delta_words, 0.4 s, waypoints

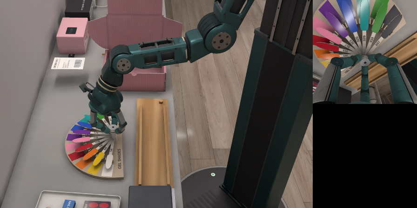R -112 829 887, 13 99 5, 92 -14 36, 21, tips 0 -18 152, 16 9 152, -16 10 152. Base. Camera 897, 2 64 77, 100 -3 0

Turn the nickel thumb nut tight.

R right 0 ccw 2 open 4t500499500i502501500m498501500
